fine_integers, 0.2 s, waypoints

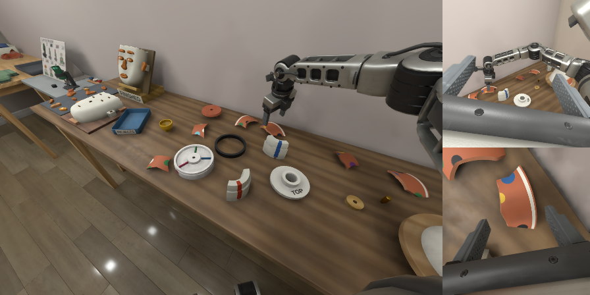R 616 -324 83, 21 -13 -97, 33 -92 20, 79. L 319 135 519, 18 -98 -7, -96 -16 -24, 110. Base. Head -10 44. Camera 120 -14 434, 71 -13 -69, -17 -98 0
61586,-32392,8324,29114,5325,2720,7925,31900,13476,51881,12882,-13620,14684,11000,0,0,0,-1748,7679

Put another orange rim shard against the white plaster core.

61964,-33025,4735,29111,5305,1555,7925,31949,13471,51874,12882,-13618,14680,11000,5,-7,-3,-1749,7669
